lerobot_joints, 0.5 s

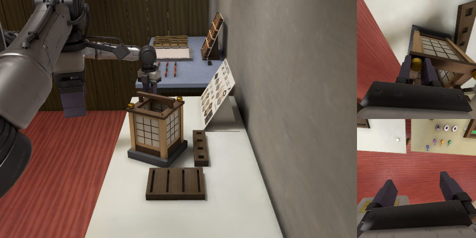R joints 109 57 -74 134 121 -105 77, 319 -227 590, 0 0 -100, 9 -100 0, 94. L joints 52 67 -57 72 78 -83 -121, 509 583 267, 0 -1 -100, 83 -56 0, 25. Torso joints 475. Base. Camera 435 -863 854, 12 88 -45, 99 -15 -2
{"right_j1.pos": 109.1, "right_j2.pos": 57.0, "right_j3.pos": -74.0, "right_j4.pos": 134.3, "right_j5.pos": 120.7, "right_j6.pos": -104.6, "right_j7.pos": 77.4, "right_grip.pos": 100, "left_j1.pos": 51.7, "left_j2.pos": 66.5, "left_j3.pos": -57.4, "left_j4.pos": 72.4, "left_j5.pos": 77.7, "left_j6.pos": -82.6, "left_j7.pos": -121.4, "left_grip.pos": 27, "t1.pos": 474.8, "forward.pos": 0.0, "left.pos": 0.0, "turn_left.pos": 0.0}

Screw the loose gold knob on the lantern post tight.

{"right_j1.pos": 109.1, "right_j2.pos": 57.0, "right_j3.pos": -74.0, "right_j4.pos": 134.3, "right_j5.pos": 120.7, "right_j6.pos": -104.6, "right_j7.pos": 77.4, "right_grip.pos": 100, "left_j1.pos": 51.9, "left_j2.pos": 66.5, "left_j3.pos": -57.7, "left_j4.pos": 72.4, "left_j5.pos": 77.6, "left_j6.pos": -82.7, "left_j7.pos": -140.8, "left_grip.pos": 43, "t1.pos": 474.8, "forward.pos": 0.0, "left.pos": 0.0, "turn_left.pos": 0.0}
